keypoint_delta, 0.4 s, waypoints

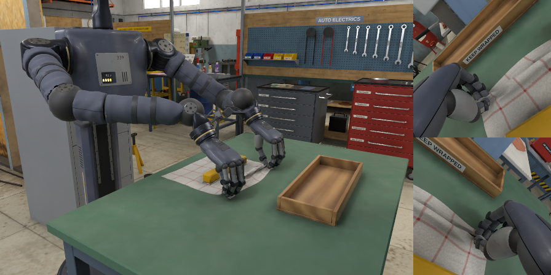R 60 354 751, 5 100 -3, 80 -6 -59, 1, tips 17 41 122, 21 56 124, 4 59 124, -13 56 122, -27 58 109. L 190 354 931, 5 100 -4, -75 6 66, 0, tips 16 -43 122, 21 -57 124, 5 -60 124, -12 -56 122, -28 -59 110. Base. Camera 1227, 0 28 96, 100 0 0

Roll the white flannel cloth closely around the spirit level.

R501502499501500497494501503t500509497i500494499m500496500r500497500l500498500 L500501499504500499497501505t500494498i500504499m500501500r500501500l500501500 B500500500
